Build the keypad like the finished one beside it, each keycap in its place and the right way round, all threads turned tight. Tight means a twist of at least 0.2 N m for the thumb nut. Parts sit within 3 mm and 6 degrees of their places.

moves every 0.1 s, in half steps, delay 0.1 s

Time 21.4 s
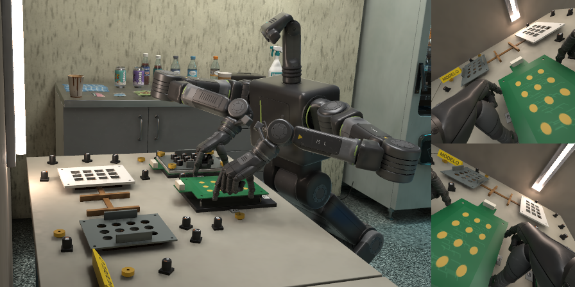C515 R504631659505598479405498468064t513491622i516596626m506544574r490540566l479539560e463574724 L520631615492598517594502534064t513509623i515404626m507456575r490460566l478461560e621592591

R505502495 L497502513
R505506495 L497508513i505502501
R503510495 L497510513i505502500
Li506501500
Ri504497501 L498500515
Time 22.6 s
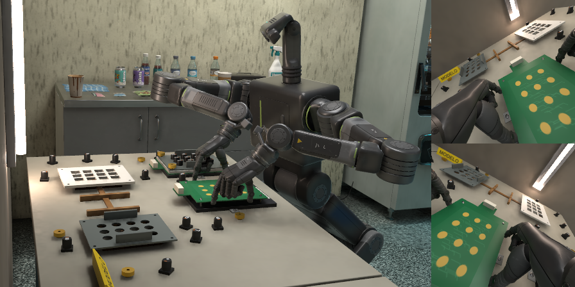C515 R504635660505598480405498468064t513491622i516596626m506544574r490540566l479539560e463576723 L520634615492598517594501534065t513509623i516402626m507456575r490460566l478461560e622593591

R502502493 L497504511i505503501
R502500493498498499500i504498500 L497502511i505504501
R505502495i504499500 L499502513
R505502496 L500504515
R503506497 L498508515i505504502
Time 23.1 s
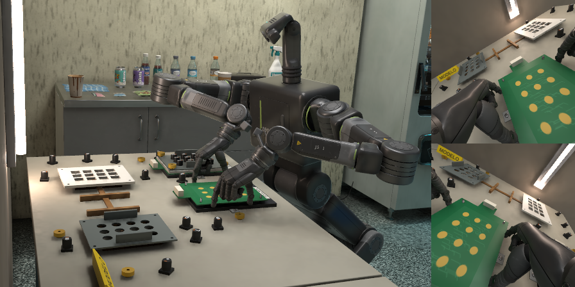C515 R504636659506598480405499468064t513491622i516597626m506544574r490540566l479539560e463577723 L520636614493598517594501534064t514509623i516403626m507456575r490460566l478461560e622593591

R503506495 L498508515i505505502
R503508495i504498501 L495506514
R502510499i504497501 L499506511i505505501
R499510504 L501506504i505504501
R497510511 L504506499i505503501
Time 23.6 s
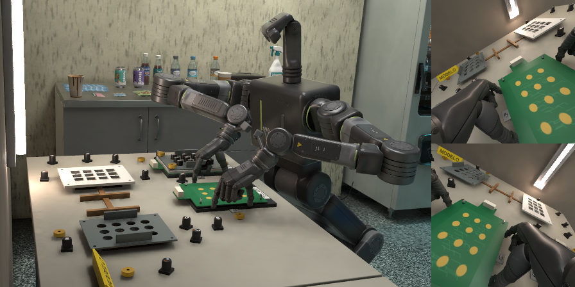C515 R504636660506598479405498468064t515491622i517597626m506544574r490540566l479539560e463577724 L520636614492598517594502534065t515509623i517403626m507456575r490460566l478461560e622593591

R496508516i502496501 L504504493
R495494514 L503490495i502504501
R498472507t500499501i499498501 L501472498t500501501i502504501
R499442502t497497500i497509498 L501446502t497503500i498501500
R501426504t497497500i497511497 L501428504t497503500i496491498
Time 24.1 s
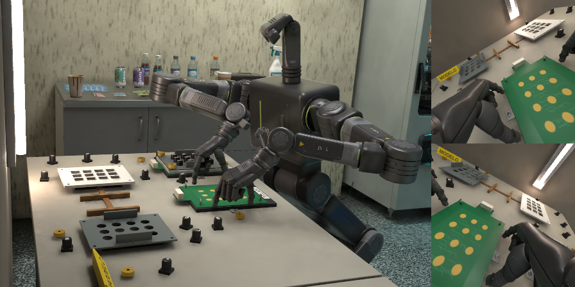C515 R504632661506598479405499467065t517490623i518596627m506544574r490540566l479539560e462574726 L520632613492598518594501533064t517510623i520406627m507456575r490460566l478461560e623592591

R501428504i497510497 L501430504i495489497
R501444504 L501446502t499501500e491484496
R501466502 L500466500
hold
hold
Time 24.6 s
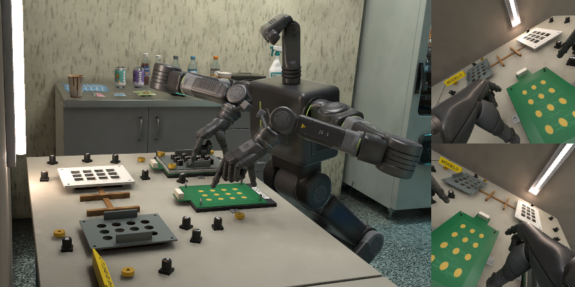C515 R504621662506598479405499467072t516488623i515606624m506544574r490540566l479539560e462568728 L520621613492598518595501533072t515512623i515395624m507456575r490460566l478461560e622589590

hold
hold
hold
hold
hold
hold
hold
hold
hold
hold
L499498504
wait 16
R495498504 L495498504
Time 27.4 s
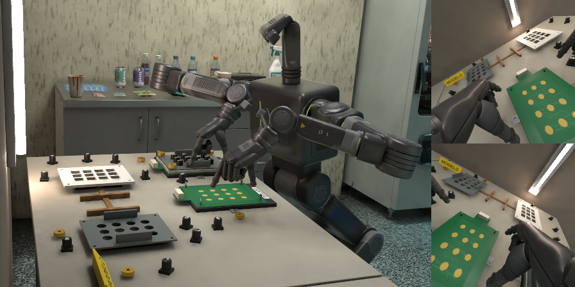C515 R504621662506598479405499467072t516488623i515606624m506544574r490540566l479539560e462568728 L520621613492598518595501533072t515512623i515395624m507456575r490460566l478461560e621589590

R467498509 L468498511
R434498518500498500500 L435498520
R395500527 L398498530500498500500
R372500533 L375500534
R362500534500498500500 L365498537500498500500
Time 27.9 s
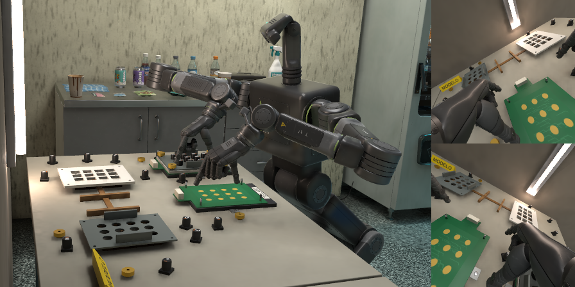C515 R485621666507598479406499467072t516488623i515606624m506544574r490540566l479539560e456570746 L502621617493598519594501533072t515512623i515395624m507456575r490460566l478461560e600594587

R360498534 L363498537500498500500
R362498534 L365498537e360500526
R362498534500498500500 L365498537500496500500
R362500534 L362498536
R362500534e506510559 L362500536
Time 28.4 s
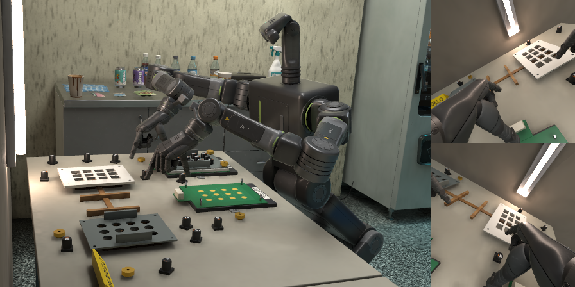C515 R450621674508598480406500465072t516488623i515606624m506544574r490540566l479539560e454575771 L468621626494598519594499535072t515512623i515395624m507456575r490460566l478461560e564594594

R362500534499498502500 L362500536499498502500
R364498533 L364498535
R364500533501498502500 L364500535501496502500
R370502531 L372504531
R404522522 L406524521
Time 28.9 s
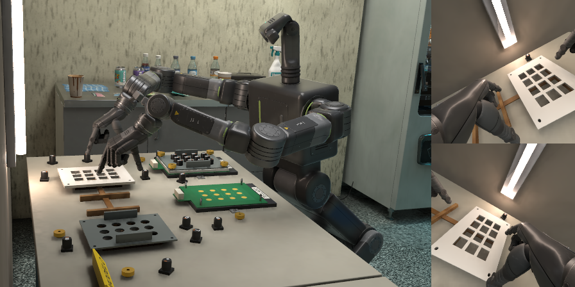C515 R415622682508598481407500463072t516488623i515606624m506544574r490540566l479539560e455577778 L433622635494598520593498537072t515512623i515395624m507456575r490460566l478461560e535591616

R447538512 L447538510
R484532502 L482532501
hold
hold
L504498499
